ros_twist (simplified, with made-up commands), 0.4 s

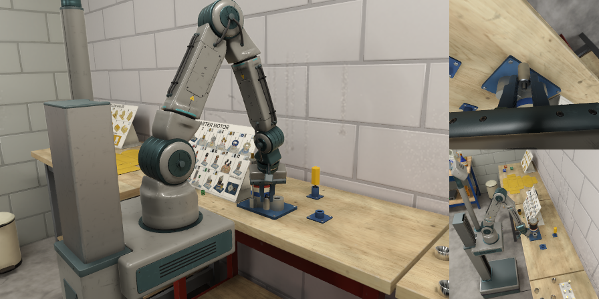R 420 -11 82, 23 25 -94, -74 67 0, 19. Base. Camera -403 -743 500, 65 73 -22, 74 -67 -3

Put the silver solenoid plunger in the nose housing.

twist: {linear: {x: 0.133, y: 0.042, z: 0.111}, angular: {x: 0.00, y: 0.02, z: 0.60}}
gripper: {position: 0.000}
cmd_vel: {linear: {x: 0.000, y: 0.000}, angular: {z: 0.000}}
